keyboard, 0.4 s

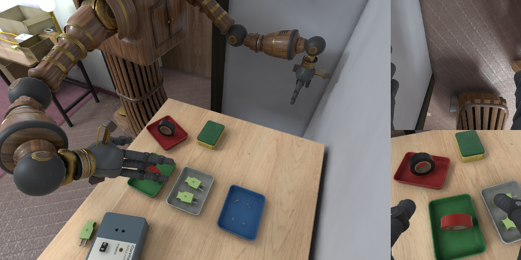R -155 479 360, 53 57 63, 79 -5 -61, 86, tips 0 -55 145, 23 103 128, 0 50 147, -23 103 128. L 461 735 876, 0 100 0, -54 0 -84, 126, tips 0 76 145, 23 -74 147, 0 -74 147, -23 -74 147. Camera 1433, -3 75 66, 100 3 0

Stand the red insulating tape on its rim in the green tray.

esc
